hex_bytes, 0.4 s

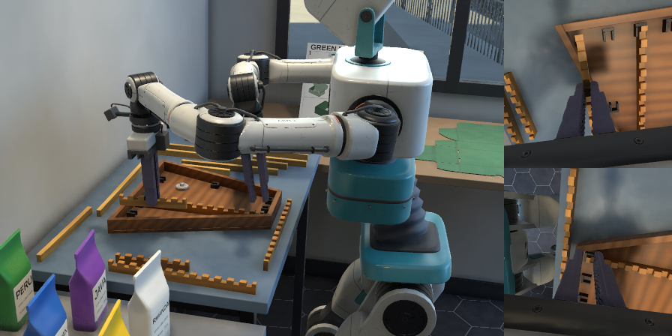R 33 685 1465, 16 99 -3, -96 16 21, 18. L -207 682 1435, 5 100 -1, 21 0 98, 9. Base. Camera 1617, 1 39 92, 100 -2 0

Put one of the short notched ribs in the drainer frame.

94E62494C8137F3802DBD7F0A0494D8117D0802FFF800800800
